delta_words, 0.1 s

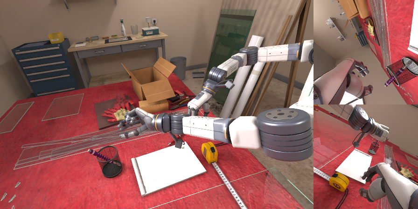R 143 468 572, 3 96 -27, -96 -6 -29, 25, tips 15 27 124, 24 66 125, 6 67 126, -10 40 66, -22 39 60. L -159 392 469, -94 25 -22, 23 -1 -97, 34, tips 15 -22 124, 24 -71 125, 6 -71 125, -10 -40 66, -21 -39 59. Camera 579, -5 53 85, 100 9 0

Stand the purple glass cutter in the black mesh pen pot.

R right 0t500500499i500500500m500499499r500500500l500500500 L right 7 up 8 away 1 tipaway 0 open 1t500500500i500499500m500500500r500500500l500500500
